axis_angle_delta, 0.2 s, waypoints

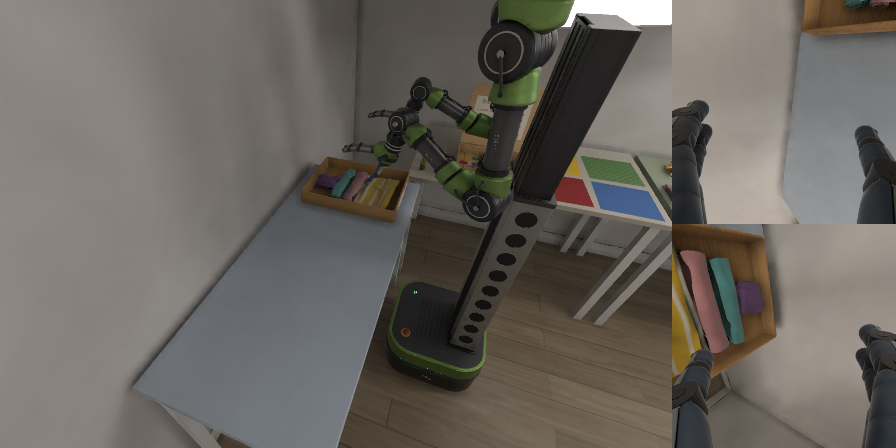R 459 -216 1150, 82 -1 -57, 57 0 82, 126, tips 0 -75 146, 12 74 147, -12 74 147. L 459 94 1148, 82 -1 -58, -58 0 -82, 126, tips 0 75 145, 12 -74 147, -12 -74 147. Base. Camera 168 1074 1760, 27 -70 -66, -93 -36 0

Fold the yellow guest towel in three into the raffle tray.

right position: 0.2 5.7 1.5; rotation: -0.06 -0.95 0.30 1.6; thumb: 0.0 0.0 0.0; index: 0.0 0.0 -0.1; middle: 0.0 0.0 -0.1
left position: 0.2 6.4 1.5; rotation: 0.12 0.66 0.75 0.5; thumb: 0.0 0.0 0.0; index: 0.0 0.0 0.0; middle: 0.0 0.0 0.0
base: -0.1 -0.1 0.0
